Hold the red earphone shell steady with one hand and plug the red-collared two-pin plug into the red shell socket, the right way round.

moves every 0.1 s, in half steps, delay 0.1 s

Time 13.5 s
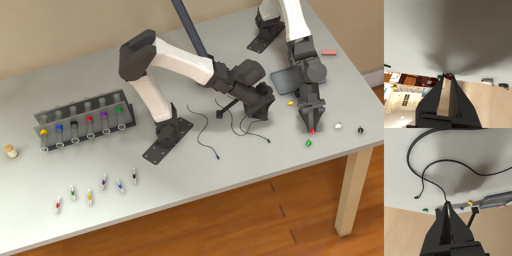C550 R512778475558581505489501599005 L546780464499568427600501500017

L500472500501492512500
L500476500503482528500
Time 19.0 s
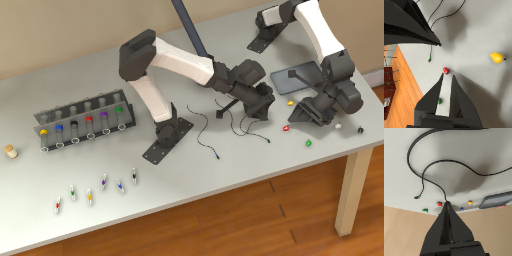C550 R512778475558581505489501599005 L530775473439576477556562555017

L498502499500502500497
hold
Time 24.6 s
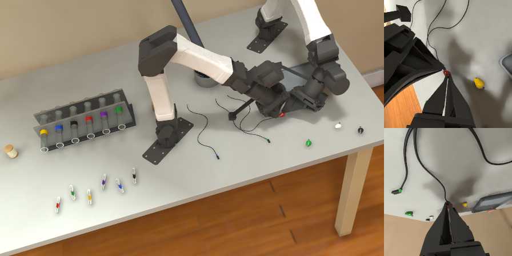C550 R521780479551584520472495596005 L526775483445576465544562565004

R525496492496504491500 L466462502497504519500
R533490475489508488500 L461470516503506520500
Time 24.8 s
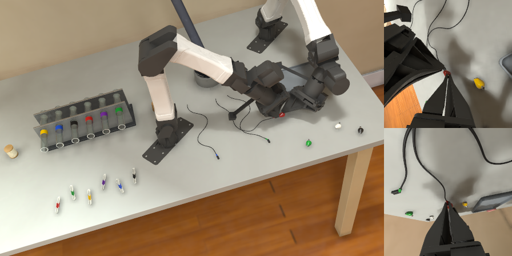C550 R521780479552583519472495596005 L526775483444576466544562565004

R540486463486510485500 L457478527507506521500
R539484468486510485500 L457478527509506520500
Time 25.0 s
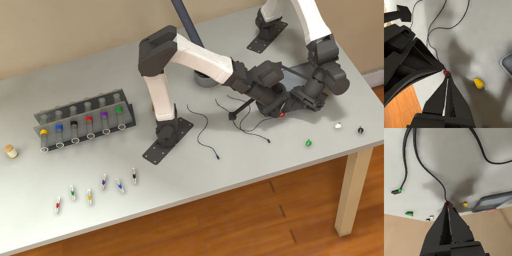C550 R522780478552583518473496596005 L526775484444576466545561565004

R540484470 L457478527
R540484470488508484500
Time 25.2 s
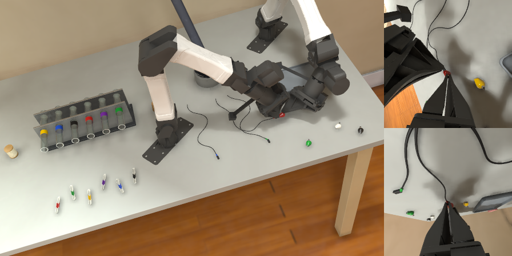C550 R522780478552584517474497597005 L526775484444576466545561565004

hold
R541480473489508482500 L459480527
R551466490494504477500 L466492523510504514500
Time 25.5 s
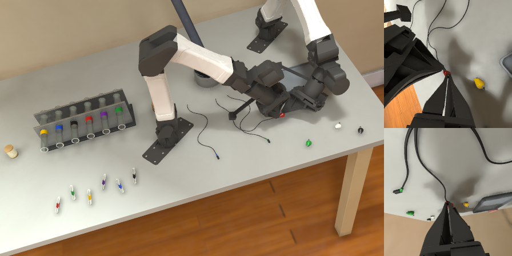C550 R522780478552584517474497597005 L526775484444576466545562565004

R563450505499502469500 L476504518508504508500
R573436513501502461500 L478512520510504506500
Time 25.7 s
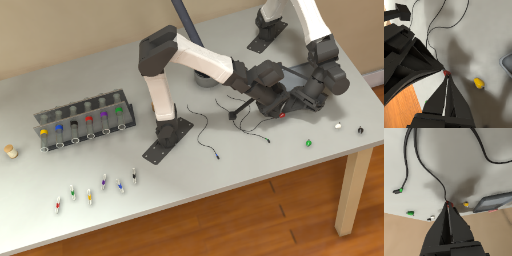C550 R522780479552584517474496596005 L526776484445576466545561565004

R584424514501504454500 L477518522512504505500
R595410516504504441500 L468512520511506510500
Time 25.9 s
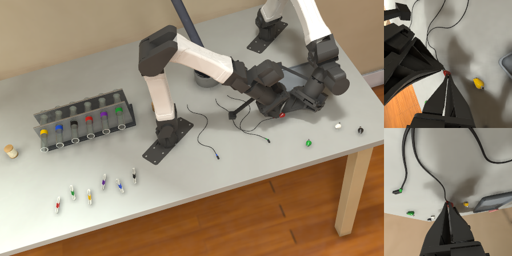C550 R522780479553583516475497597005 L526776484445576466545561565004

R603398518509502430500 L457502519510508514500
R613388517512500423500 L440488515506510523500
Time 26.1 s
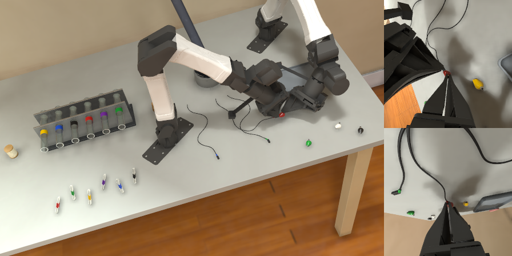C550 R522780480556581516477496597005 L525775484444576467544561565004

R621382515511498421500 L425476512503514530500
R627376514511500419500 L411466514503516536500
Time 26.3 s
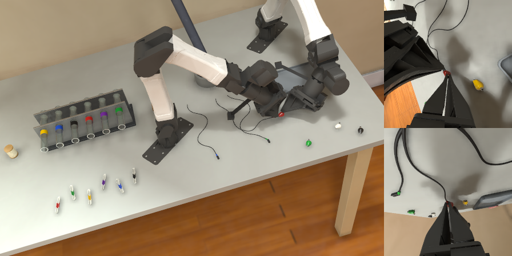C550 R522779480561577517478496597005 L524775484443575467543562565004

R631370513510500417500 L401456514502518543500
R631368515505504419500 L399452515500518543500
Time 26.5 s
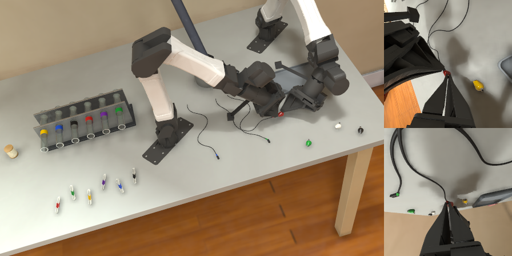C550 R522779480563576517479495598005 L524775484442574467543562565004

R632366517501504421500 L398450513500518543500
R635366514499500430500 L399450515
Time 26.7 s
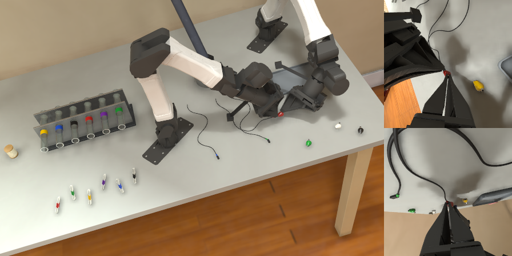C550 R522780480565575515480498598005 L524775484442574467543563565004

R637368514501492438500
hold
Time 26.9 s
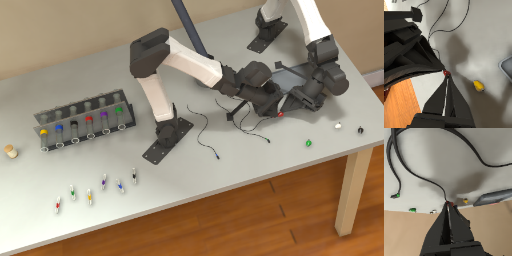C550 R522779480563576515479498598005 L524775484442574467543563565004

hold
hold
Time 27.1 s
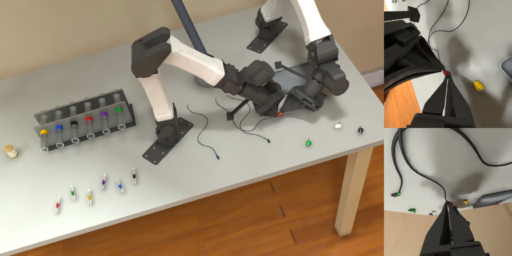C550 R521779480561577515478498598005 L524775484442574467543563565004

R638372516506502431500 L399448515
R638372517506508431500 L398446513500518543500
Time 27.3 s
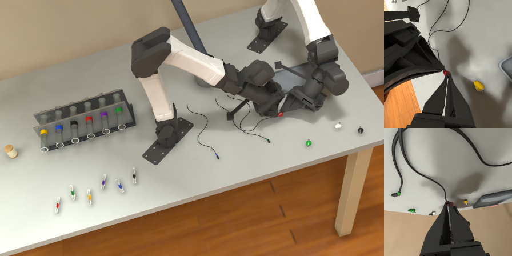C550 R521779480561578515479498598005 L524775484442574467543563565004

R636370516509508426500
R635368514513504419500
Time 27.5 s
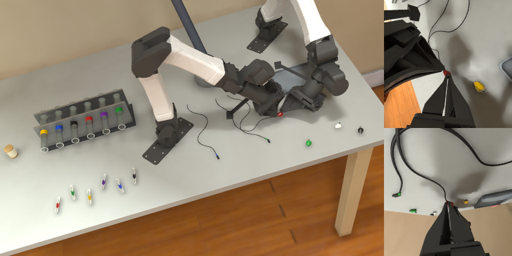C550 R521779480562578512482498598005 L523775484441574467543563564004

R629370514508496414500 L404448513500516541500
R621372514503492413500 L406450513
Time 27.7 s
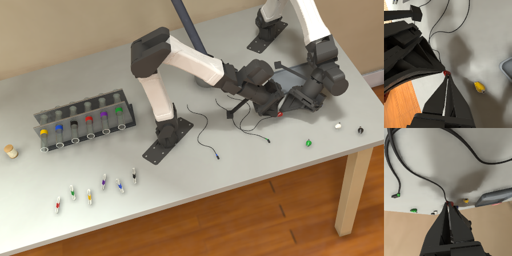C550 R522780480566574513483498598005 L523774484441574467543563564004

R620372512500492418500
L405450515502516541500
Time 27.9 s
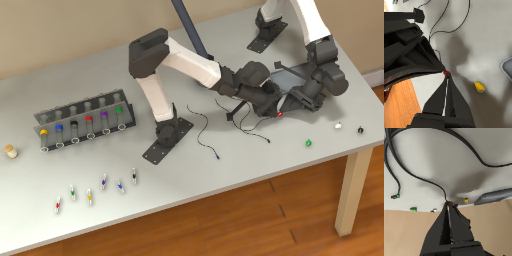C550 R522780480568572513481500598005 L523775484441574467543563564004

hold
hold
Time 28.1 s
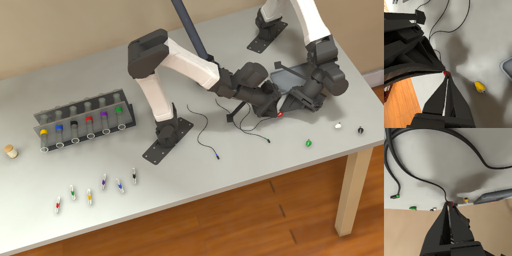C550 R522780480569571513481500598005 L523775484442574467543563564004

R621368514507490436500
R625368513510486440500 L404452513
R626368516511490444500
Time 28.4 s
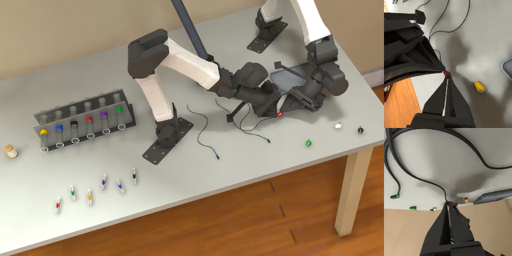C550 R522780480568572515480499598005 L523775484441574467543563564004

R630370517508496442500 L409452514501516539500
R631370515506500439500 L409452514
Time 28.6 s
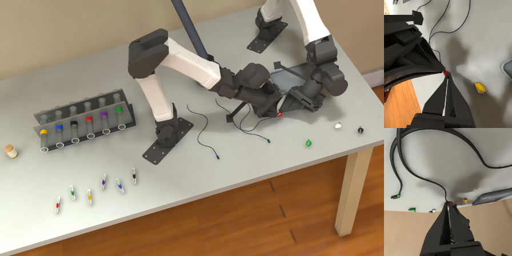C550 R521780480565574517479497598005 L523775484441574467543563564004

R631372515
R631372515
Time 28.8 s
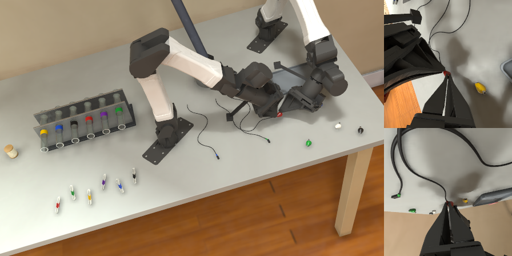C550 R521779480563576516479496598005 L523774484441574467543563564004

hold
R629378516506496433500 L415454513501514537500
R610402510505498445500 L438466509500510527500
R586432506502498458500 L468478504499506515500
R557462505500498475500 L492488502499500504500
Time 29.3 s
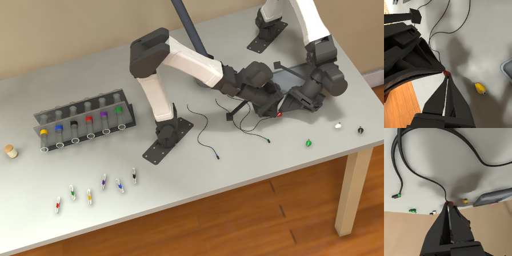C550 R521780479563576516480497598005 L523775484442574467544563564004

R529488501500500490500 L513496501499496496500
R501508496499502504500 L531504499500494490500
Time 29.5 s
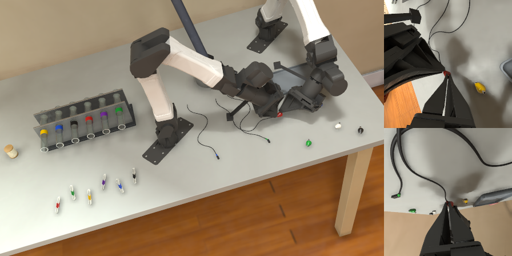C550 R521780479563576515480497598005 L524775484444575466544562565004

R479522497498502515500 L543508498501492487500
R473524498498500517500 L540506496501492487500
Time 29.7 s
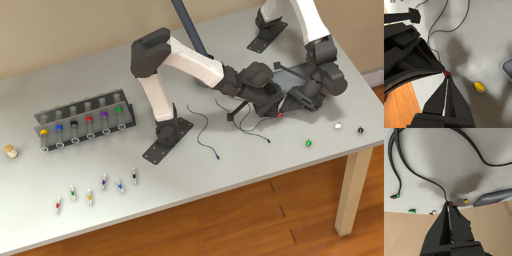C550 R521780479562577515479498598005 L525776484444576467544561565004

R472522495498502517500 L538504497499492488500
L536504495
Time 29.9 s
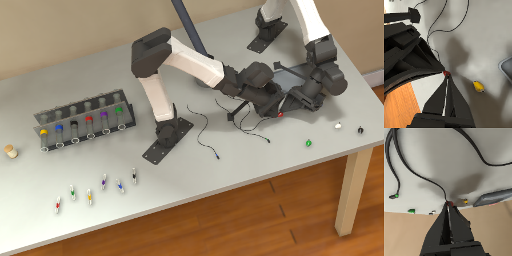C550 R522780479563577515479498598005 L526775484445576466544561566004

hold
R472522497 L532506496
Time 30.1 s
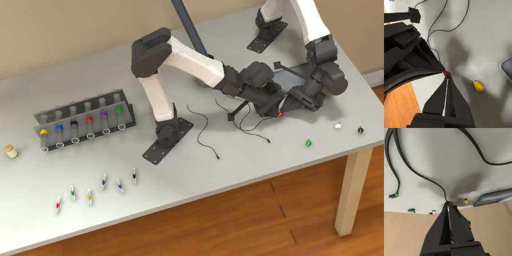C550 R522780479563577515479498598005 L526775484445576466544561566004

R485516499500502508500 L522508497499496494500
R500510502500502500500 L510508498498498499500
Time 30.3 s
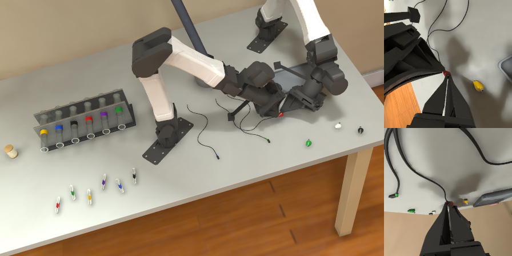C550 R522780479562577515479498598005 L526775484445576466544561566004

R504514501500502498500 L507514496
R502520501 L508518498
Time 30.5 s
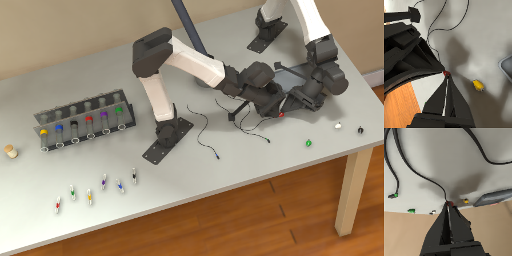C550 R522781479563576515479498598005 L526776484445576466544561566004

R500518502 L505518497
R499514502 L505514497
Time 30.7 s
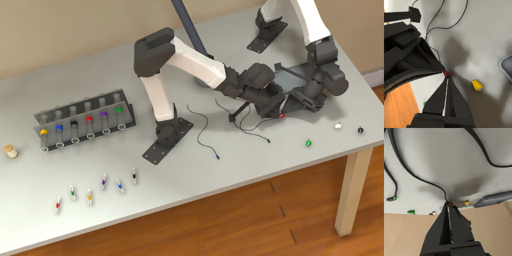C550 R523783479563576514479499598005 L526778484445576466544561566004

hold
R499506502502500501500 L503506497
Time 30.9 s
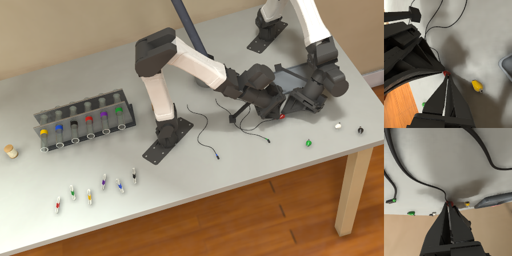C550 R523783479563576514479498598005 L526778484445576466544561566004

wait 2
R497508505 L505508497
R497510503502500501513 L503510497498500499510
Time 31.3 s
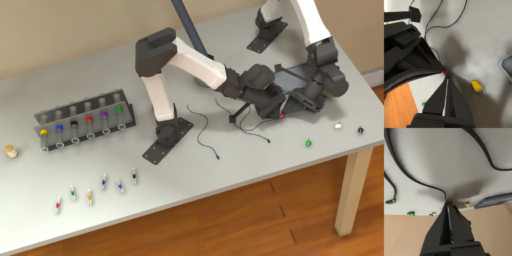C550 R523783479563576514479498598006 L526778484445576466544561566005

L503508497
hold
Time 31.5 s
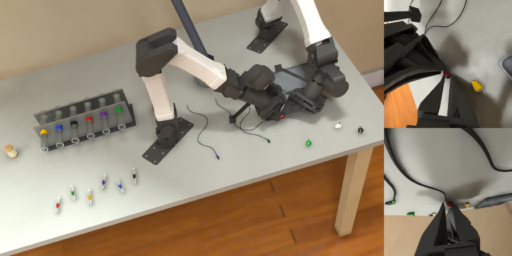C550 R523784479563576515479498598018 L526779484445576465544562565014

L502506500500500500500
hold
R494498499 L505498503
R487486497500500502512 L507486511500500500516
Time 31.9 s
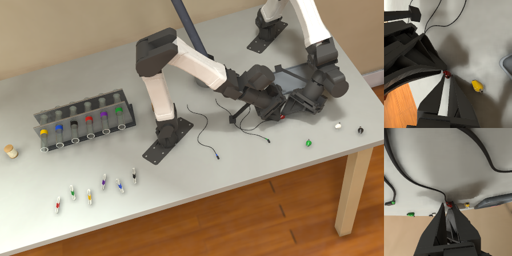C550 R522783479563576515479498598018 L527779484445576465544562565014

R477460483 L511460528
R469430466 L513430544
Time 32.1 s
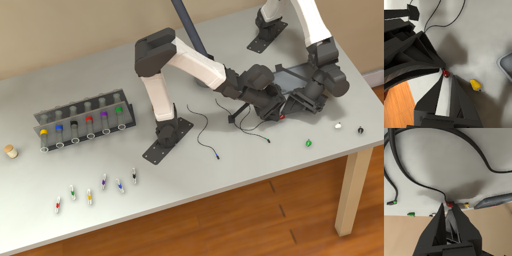C550 R521782479562577515479498598030 L527777486445576466544561566030

R467412450 L516408556
R468408444 L515404560
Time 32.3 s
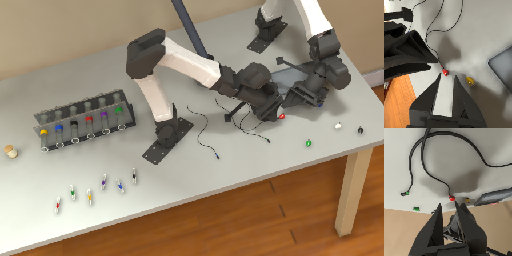C550 R518775474563577515480498598030 L529769490446576465544561566030

R471426449 L511426553
R474448461 L506450540
